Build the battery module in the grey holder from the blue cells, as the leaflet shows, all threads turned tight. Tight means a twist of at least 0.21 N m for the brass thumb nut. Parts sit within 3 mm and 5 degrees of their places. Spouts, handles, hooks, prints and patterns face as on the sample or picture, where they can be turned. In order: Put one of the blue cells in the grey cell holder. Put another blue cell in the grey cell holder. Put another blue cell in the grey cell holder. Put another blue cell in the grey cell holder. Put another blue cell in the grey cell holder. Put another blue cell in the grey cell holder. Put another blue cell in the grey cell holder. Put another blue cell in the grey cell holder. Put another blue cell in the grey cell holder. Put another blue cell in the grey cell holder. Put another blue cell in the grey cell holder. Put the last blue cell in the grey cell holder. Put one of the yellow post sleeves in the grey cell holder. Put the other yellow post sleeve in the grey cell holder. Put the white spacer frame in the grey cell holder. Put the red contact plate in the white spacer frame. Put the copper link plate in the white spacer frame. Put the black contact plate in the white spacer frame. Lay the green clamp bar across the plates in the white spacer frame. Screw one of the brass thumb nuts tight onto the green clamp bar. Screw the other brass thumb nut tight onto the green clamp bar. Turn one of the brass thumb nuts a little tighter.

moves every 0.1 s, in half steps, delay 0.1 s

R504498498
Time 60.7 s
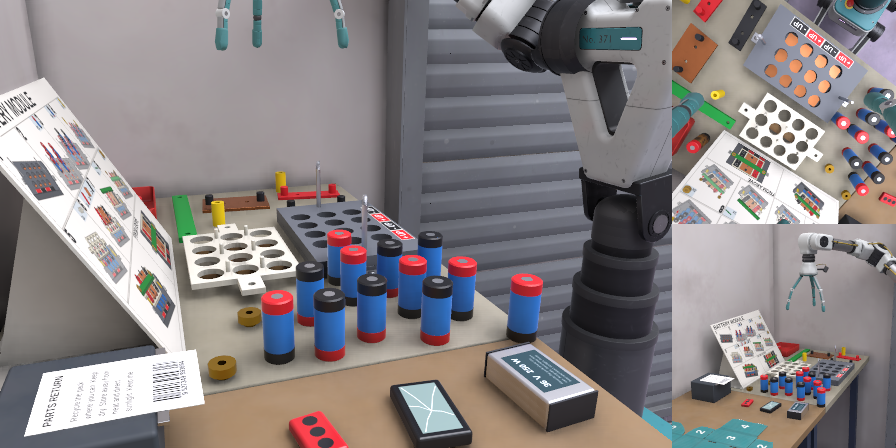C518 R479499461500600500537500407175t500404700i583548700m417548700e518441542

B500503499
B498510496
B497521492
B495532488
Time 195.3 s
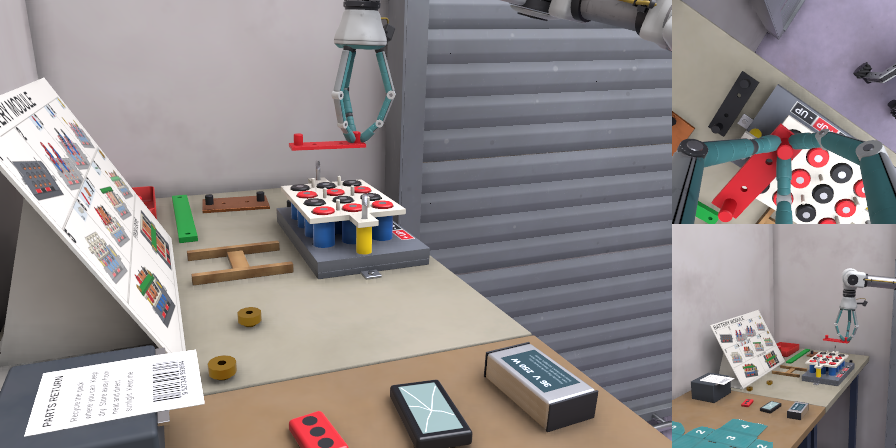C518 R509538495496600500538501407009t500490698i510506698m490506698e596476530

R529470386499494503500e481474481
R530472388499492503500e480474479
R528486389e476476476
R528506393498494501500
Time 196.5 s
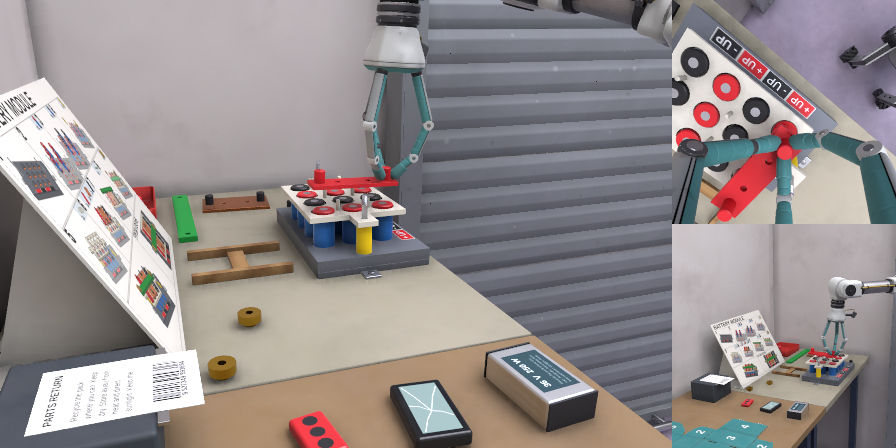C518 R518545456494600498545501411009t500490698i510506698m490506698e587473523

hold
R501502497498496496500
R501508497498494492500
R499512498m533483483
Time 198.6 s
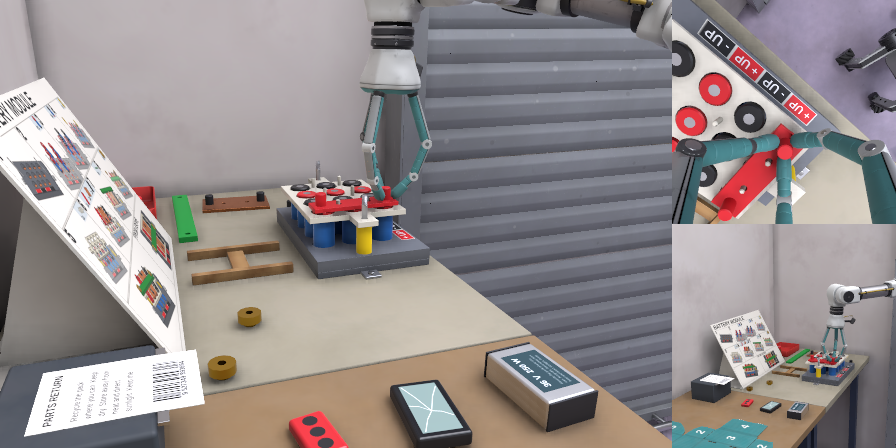C518 R518552456497600497547499412014t500488698i512508699m488507699e586475523

R489448513499526498500t500498500i502501500m499501500
R478432527501552497500
R463438546500584496500t500496500m497501500e501478493
R454454560499610494500t500496500i502501500m497501500e498482492
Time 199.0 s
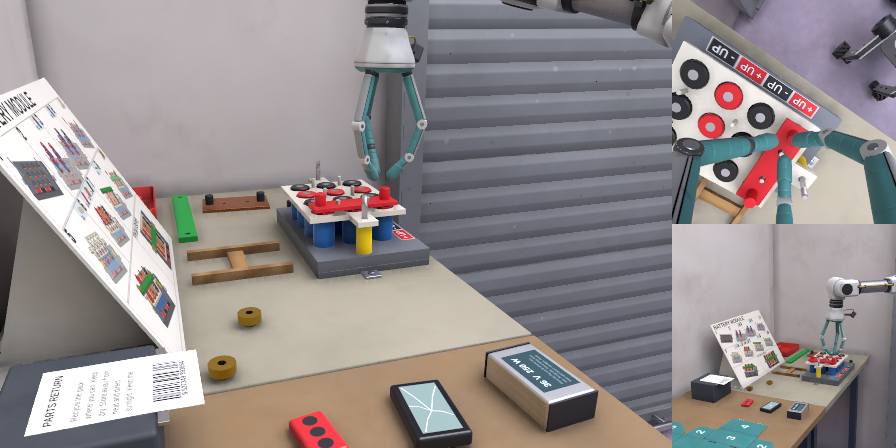C518 R516544459498600497530498405017t500486698i514509699m487508699e586473522

R446476569496626493500t500496501i502501501e496488493
R443492572495632494500e495498496
R442502575495634496500e495500496
R444508574494634497500e494504497
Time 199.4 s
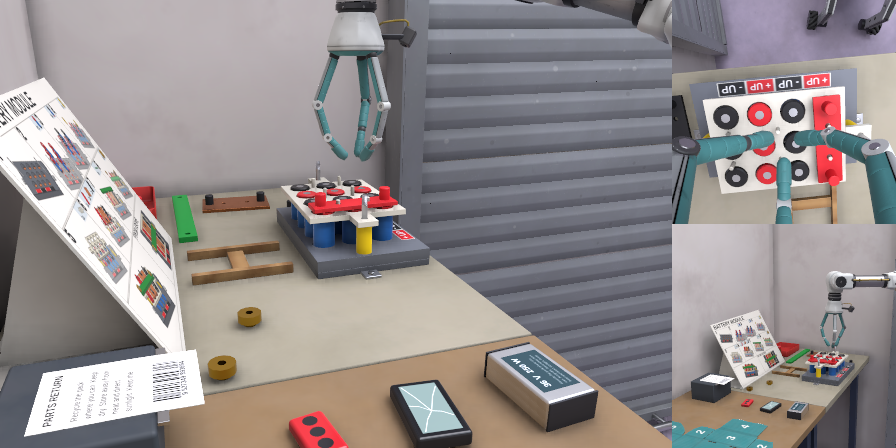C518 R506540471500600496460496408024t500482699i516510699m484509699e586470521

R444508574495634498500e496504497
R444506574494634501500e495506498
R446508573494634501500e494506497
R446508573493636504500e494504497
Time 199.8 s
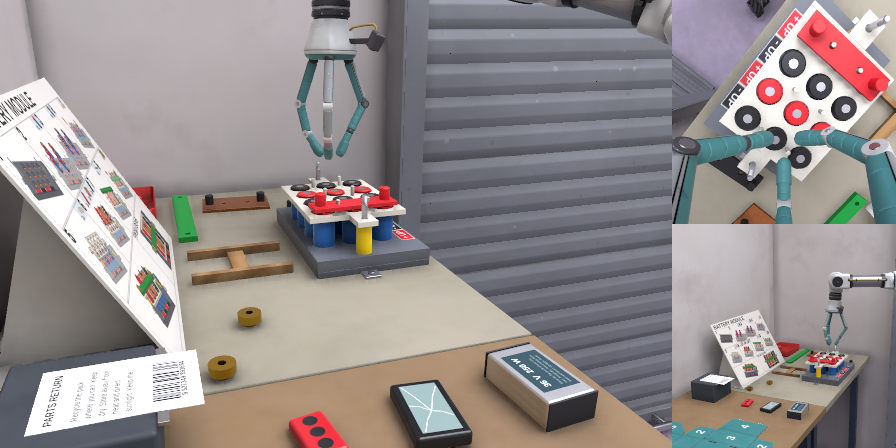C518 R496542483497600493407495463024t500482699i516510700m484509699e585470520

R446508573494636505500
R445506571495634507500
R446506571496634509500
R446508569496634509500
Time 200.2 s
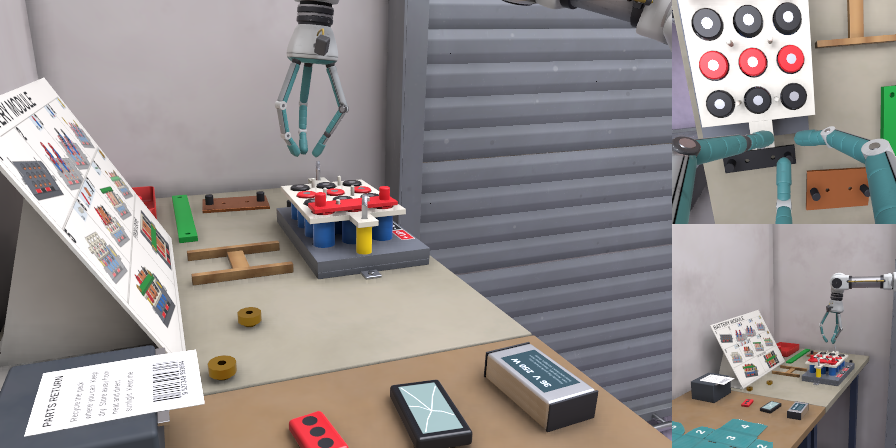C518 R486544496490599494409493540024t500482699i516510700m484509699e584470520

R446508569498634510500
R446508569500634509500
R445512567501636511500
R442516566503634510500
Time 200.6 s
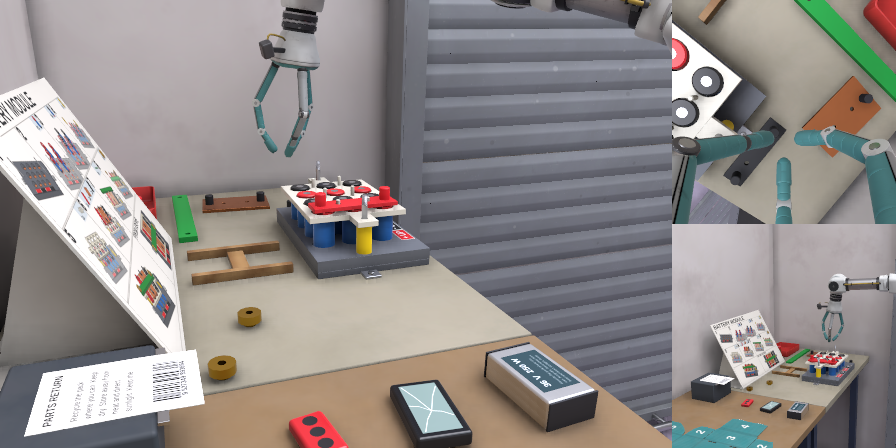C518 R475546509484599503464491593024t500482699i516510700m484509699e580472517

R444534565505632509500
R445552563506626508500
R456574550505602506500
R470586534505574506500
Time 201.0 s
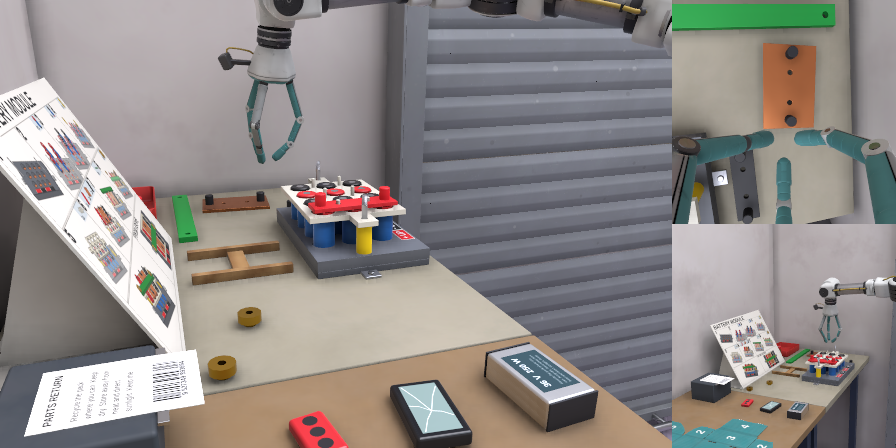C518 R466553521488598516538489592024t500482699i516510700m484509699e569475505

R485576519505542504500
R496556509504520503500
R501530502
hold
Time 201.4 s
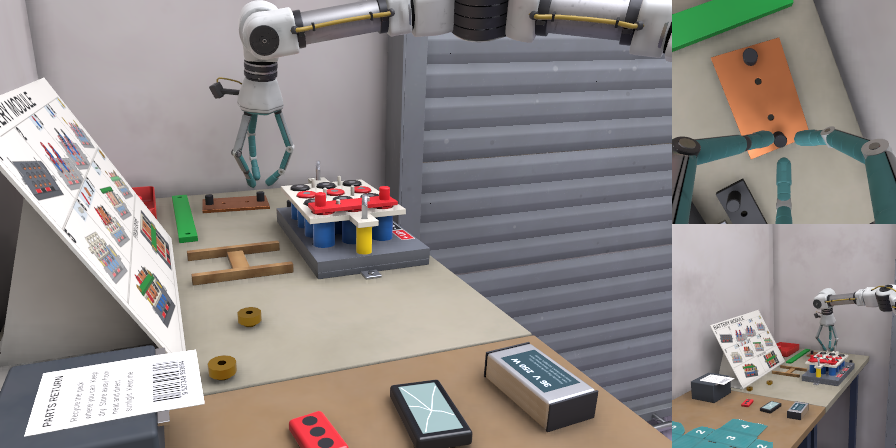C518 R462565525492597521560488579024t500482699i516510700m484509699e561485496

hold
hold
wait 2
R507494496
R509494495
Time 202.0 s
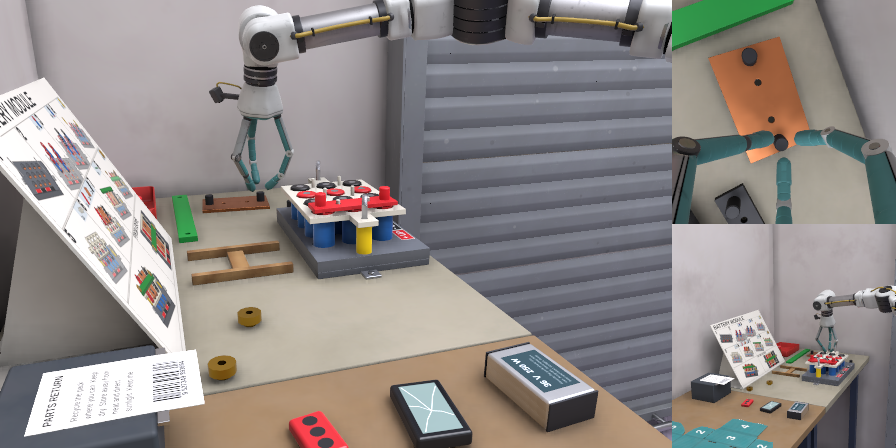C518 R462566525491597521560488579024t500482699i516510700m484509699e561486496

hold
hold
hold
hold
R505510497
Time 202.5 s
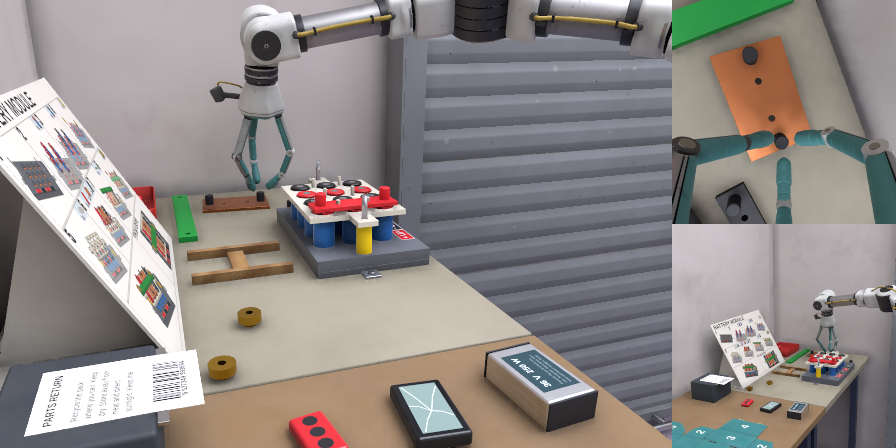C518 R462566525491597521560488579024t500482699i516510700m484509699e561486496

R505522497500502500500
R505530497
R505528497t500502500i498498500m501499500
R505520497t500504500i496497500m503498500
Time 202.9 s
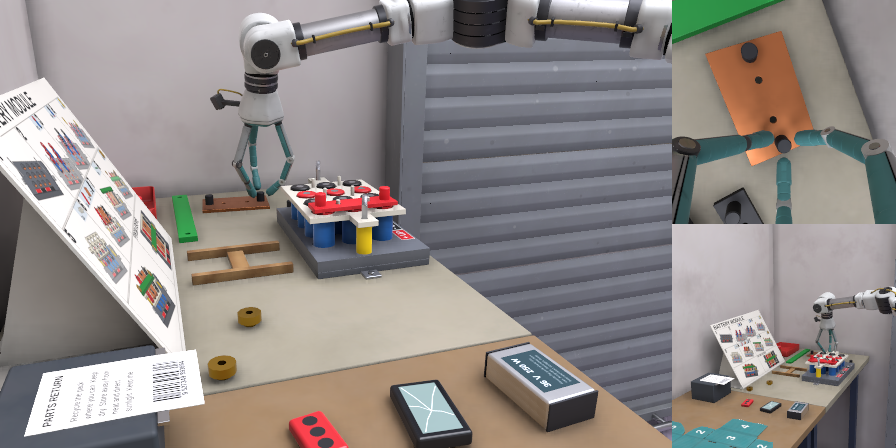C518 R462570525492597521561488579024t500482699i516510700m484509699e561487496

Ri496497500
R505502497t500504500i496497500m503498500
Rt500500501i499499499m500501500
Rt500506498i490494496m509495497
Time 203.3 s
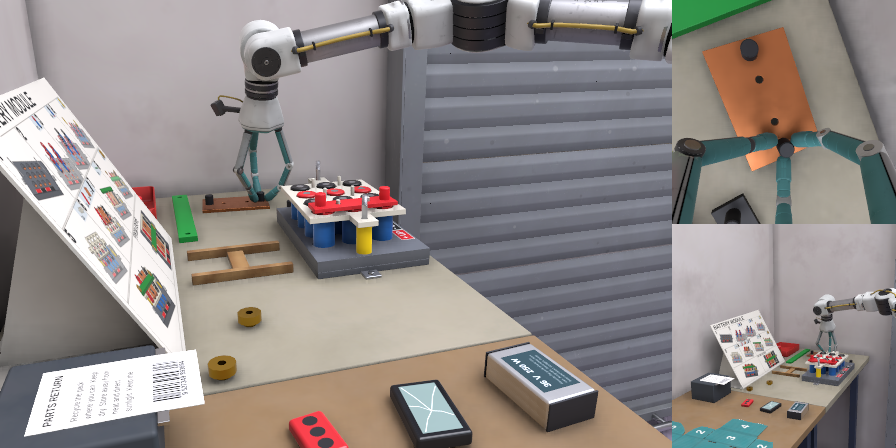C518 R462572525492597521561488579015t500486699i513507700m488507699e560489496

R505496497t500512495i482490492m516491493
R505486497t500516494i478487490m521488491
R507470496500498500500t500516494i477487490m521488491
R509444491501490502500t500515494
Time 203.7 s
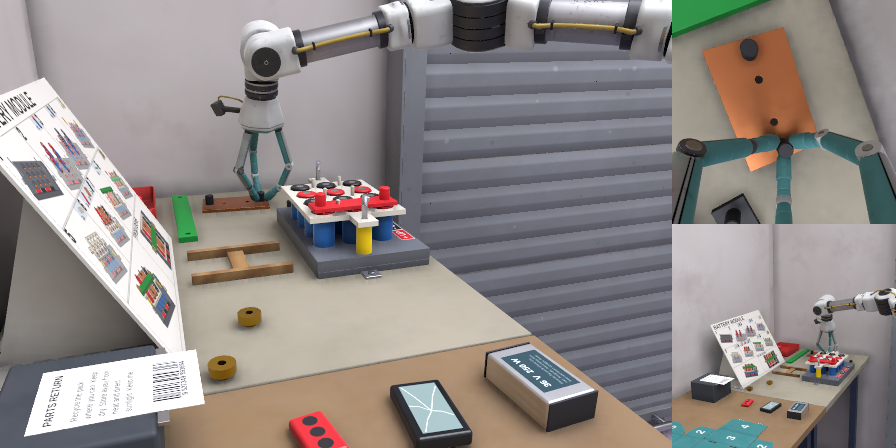C518 R462572525492597521561488579010t500489698i510506699m489506698e560489496

R512422485501478502500m521488491
R520408469499456503500t500516494i476487489m522487490e541446549
R529406456499432503500t500519492i473486487m525485488e553442563
R538418442498406501500t500522491i470484485m528484486
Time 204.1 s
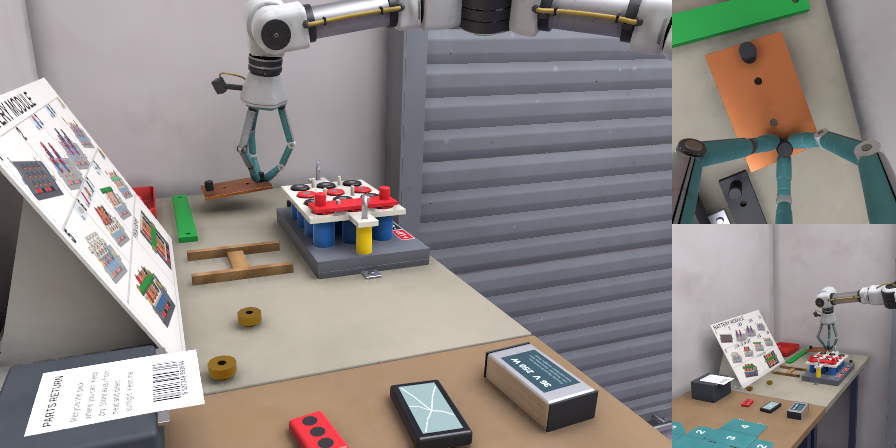C518 R464560522488597519547489587010t500489698i510505699m490506698e565482501

R541432431496390502500t500523490i468483483m530483485
R543452426496378502500
R539462423496374502500m529482485e551500550
R539468423496372500500e533502533
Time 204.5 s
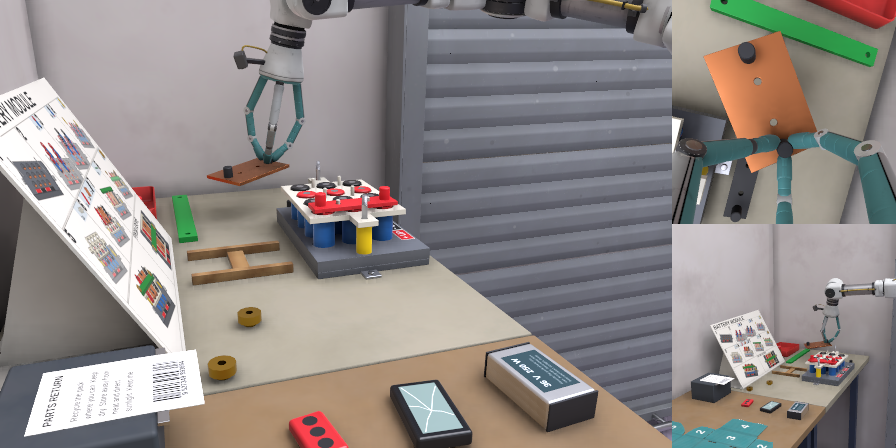C518 R469550510478597507486490598010t500489698i510505699m490506698e577476514

R537468424496374500500e516504519
R537470424495374498500e505508506
R535472423495372498500e492508493
R534472422495372498500e476502479
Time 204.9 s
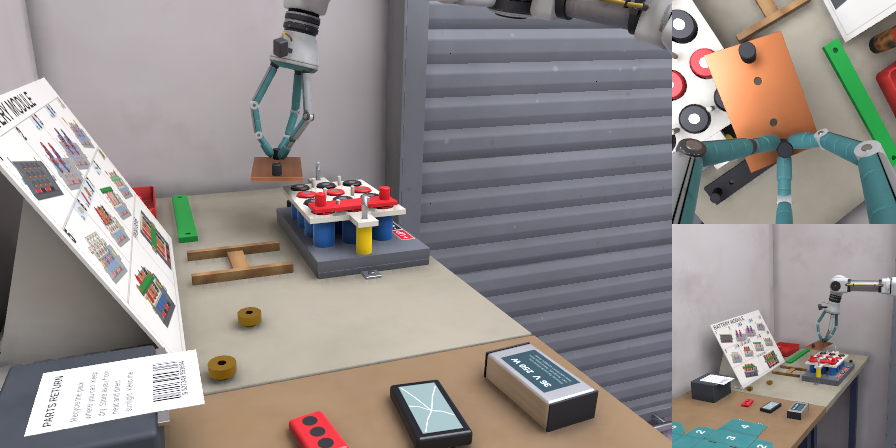C518 R475545496480597489424491564010t500489698i510505699m490506698e582476520

R533472420496372497500e466498466
R533472420496372497500e454496454
R533474420497372495500e446500443
R531478416497372495500e440498432
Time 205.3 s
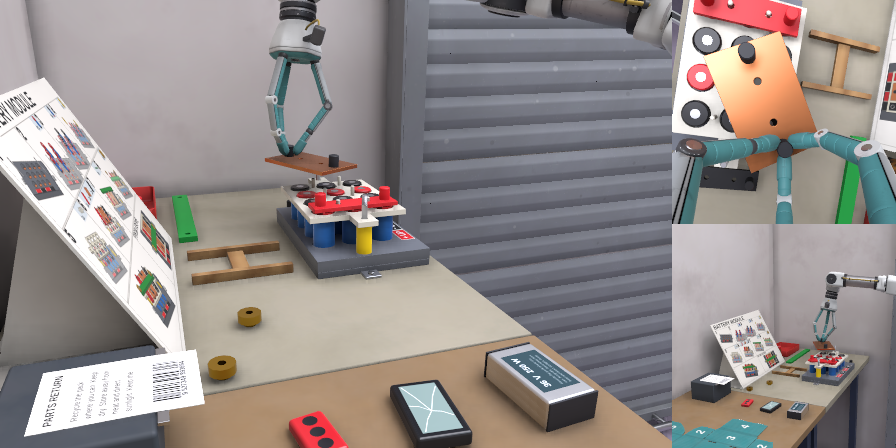C518 R482541483494597477400493495010t500489698i510505699m490506698e578476516

R531484416497374495500e440502428
R529502422500382496500e443506428
R526520433500398496500e454518441
R518530452501430497500e465518458
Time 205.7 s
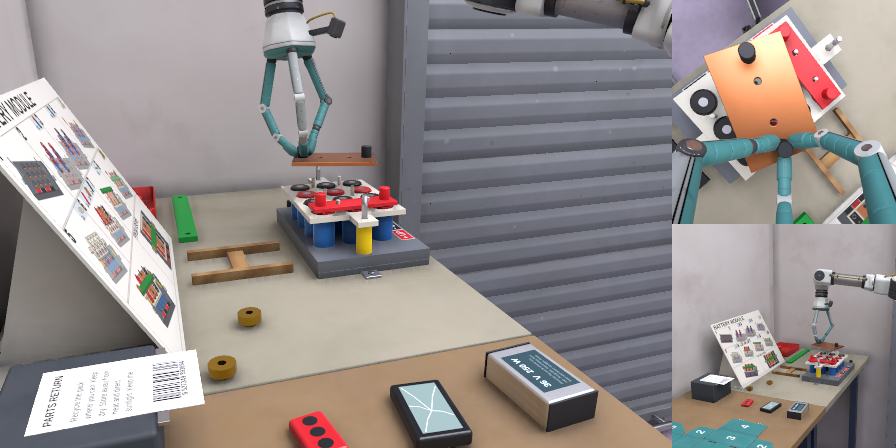C518 R487540470514597479427495431009t500489698i510505699m490506698e569475505

R514530475499460498500
R508520489
hold
Rt500522491i467484483m529481485
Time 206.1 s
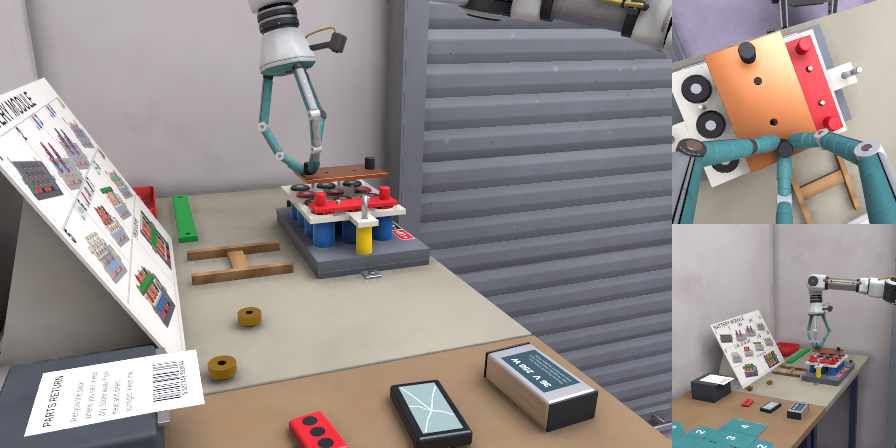C518 R489545465519597483446496416010t500489698i510505699m490506698e566477501

R504496498
hold
hold
hold
hold
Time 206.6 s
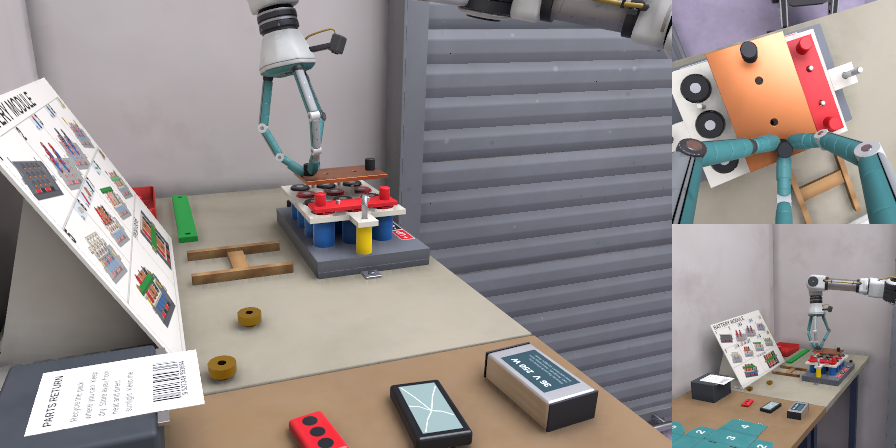C518 R489545465519597483446495416009t500489698i510505699m490506698e566478501

R502496499
hold
hold
R502498499
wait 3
R503500496504500503500
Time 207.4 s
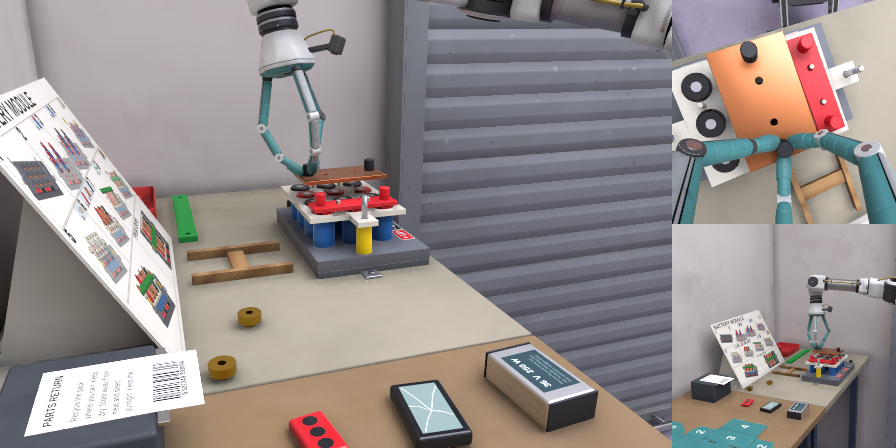C518 R489546466519597483446495416009t500489698i510505699m490506698e565478501

R504506495503498505500
R504510495503498505500
R504512498
R504512498
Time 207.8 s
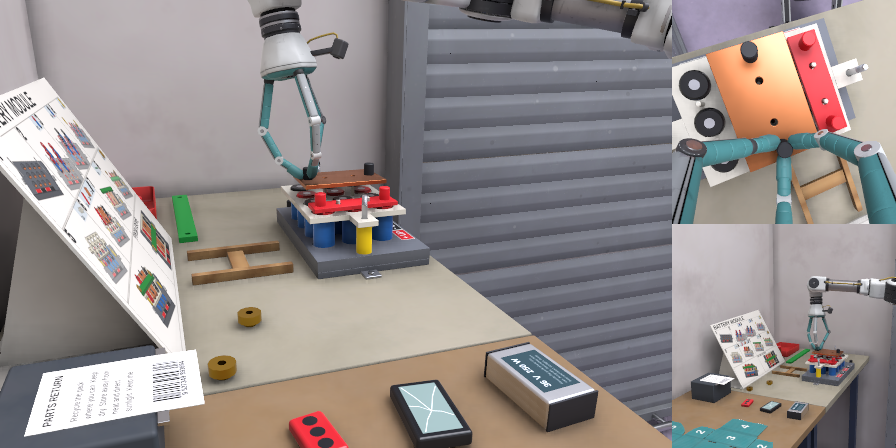C518 R489547465517597484447495415009t500489698i510505699m490506698e566478502

R503514496
R503516496
R504518498
R502516499
